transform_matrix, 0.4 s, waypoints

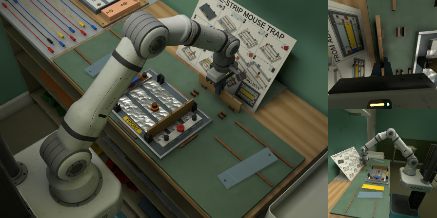R 662 -15 55, 0 0 -100, -100 -3 0, 7. Base. Camera -121 -663 1181, 39 49 -78, 77 -63 -1
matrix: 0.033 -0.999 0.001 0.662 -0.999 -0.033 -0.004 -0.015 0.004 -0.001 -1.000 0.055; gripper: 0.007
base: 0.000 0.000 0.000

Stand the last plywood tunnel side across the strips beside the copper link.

matrix: 0.170 -0.985 0.004 0.646 -0.985 -0.170 -0.002 -0.002 0.002 -0.003 -1.000 0.085; gripper: 0.000
